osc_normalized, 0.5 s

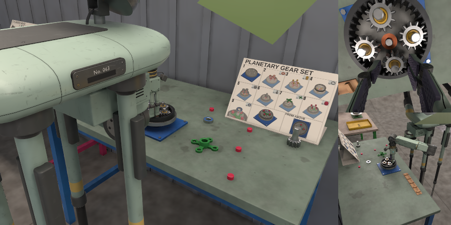R 480 124 93, 0 0 -100, -27 -96 0, 53. Base. Camera -328 -575 600, 72 54 -44, 60 -80 1

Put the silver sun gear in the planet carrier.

[0.003, -0.014, 0.126, 0.000, 0.000, 0.000, 0.45, 0.000, 0.000, 0.000]
